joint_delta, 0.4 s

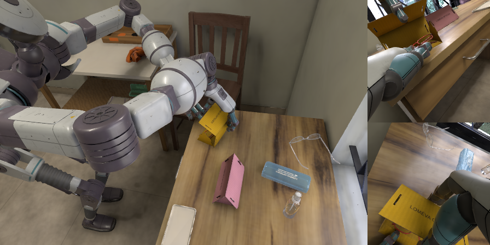R joints 137 21 -106 94 79 -81 103, 783 36 847, -24 14 -96, 84 -47 -27, 102, tips 22 -3 155, 29 115 157, 6 124 155. L joints 120 66 -113 118 65 -12 23, 655 159 706, 7 -34 -94, -71 65 -28, 35, tips 73 -128 91, 37 -178 119, 6 -190 125. Torso joints 293. Base. Camera 766 -667 1548, -12 69 -71, 99 8 -10

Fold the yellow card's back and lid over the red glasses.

R474502506435530519432496t500503501i500503499m500499500 L521477472486546470484485t500500500i500501500m497518517 T503
